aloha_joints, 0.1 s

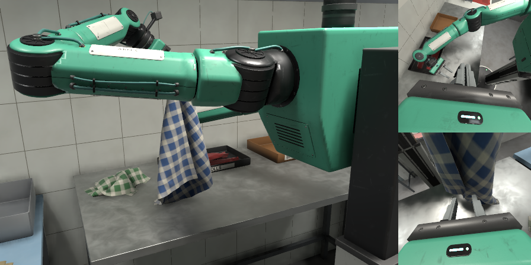R joints 70 -12 -90 31 129 -102 -115, 536 160 145, -80 30 -53, 36 93 -1, 36. L joints 110 73 -91 118 139 -66 -48, 463 223 476, 0 -77 -64, -100 1 0, 2. Torso joints 780. Base. Camera -506 677 567, 85 -46 -27, -48 -87 -3
[1.913, 1.278, -1.596, 2.057, 2.426, -1.160, -0.840, 0.02, 1.228, -0.216, -1.570, 0.547, 2.245, -1.778, -2.002, 0.33, 0.780, 0.000, 0.000, 0.000]

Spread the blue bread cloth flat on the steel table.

[1.913, 1.279, -1.595, 2.057, 2.426, -1.160, -0.840, 0.04, 1.202, -0.192, -1.569, 0.617, 2.231, -1.737, -1.977, 0.33, 0.780, 0.000, 0.000, 0.000]
